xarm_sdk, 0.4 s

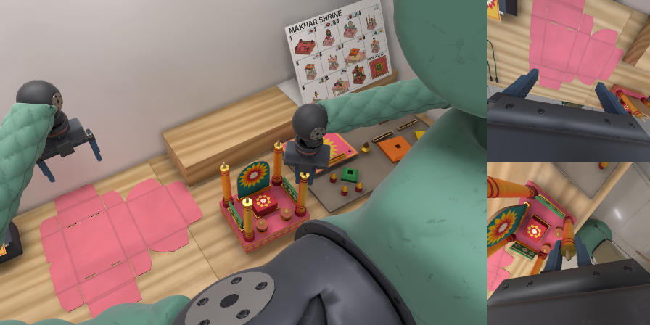R 504 -200 210, 0 0 -100, -70 -71 0, 24. L 809 302 318, 0 0 -100, 0 -100 0, 110. Base. Camera 7 294 1043, 57 -35 -74, -56 -83 -4
right.set_servo_cartesian([504.1, -200.1, 209.8, 179.9, -0.1, -44.7])
right.set_gripper_position(183)
left.set_servo_cartesian([808.8, 302.4, 318.0, 180.0, 0.1, 0.0])
left.set_gripper_position(850)
base.move(0.0, 0.0, 0.0)

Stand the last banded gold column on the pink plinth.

right.set_servo_cartesian([504.3, -200.3, 200.6, 180.0, 0.0, -44.7])
right.set_gripper_position(6)
left.set_servo_cartesian([808.9, 302.4, 317.7, 180.0, 0.1, 0.0])
